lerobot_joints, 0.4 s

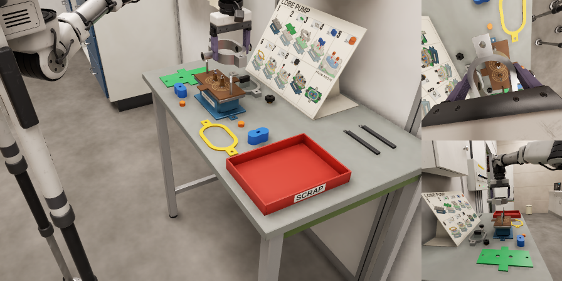R joints -22 105 81 94 73 97 35, 703 -237 200, -1 -1 -100, -94 33 0, 92. Torso joints 608. Camera -76 -941 633, 56 58 -58, 70 -71 -3
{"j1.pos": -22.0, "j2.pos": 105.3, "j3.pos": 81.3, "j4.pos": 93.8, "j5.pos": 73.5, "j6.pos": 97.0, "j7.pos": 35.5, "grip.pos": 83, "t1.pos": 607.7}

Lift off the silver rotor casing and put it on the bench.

{"j1.pos": -5.8, "j2.pos": 104.4, "j3.pos": 86.5, "j4.pos": 78.4, "j5.pos": 76.5, "j6.pos": 96.2, "j7.pos": 35.9, "grip.pos": 74, "t1.pos": 608.1}
